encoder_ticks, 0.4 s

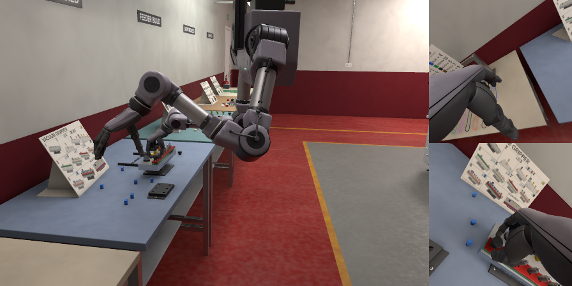R joints -6 7 101 -4 -60 17, 450 -335 124, -1 -1 -100, 97 -24 -1, 16, tips 15 25 124, 22 68 126, 5 44 74, -11 40 66, -27 37 60. L joints 10 30 120 26 -90 14, 497 375 335, 0 0 -100, -100 0 0, 96, tips 15 12 123, 26 -105 124, 5 -106 125, -16 -106 122, -40 -102 103. Torso joints 689. Base. Camera 327 1387 615, -10 -97 -24, -100 10 1
1984,2128,3199,2003,1361,2243,16,15,25,124,22,68,126,5,44,74,-11,40,66,-27,37,60,2163,2385,3413,2346,1027,2211,96,15,12,123,26,-105,124,5,-106,125,-16,-106,122,-40,-102,103,689,0,0,2048

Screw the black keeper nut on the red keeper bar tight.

2046,2313,3160,2577,1274,1581,16,15,25,124,22,68,126,5,44,73,-11,40,65,-27,37,60,2163,2385,3413,2345,1027,2210,96,15,12,123,26,-105,124,5,-106,125,-16,-106,122,-40,-102,103,689,0,0,2048
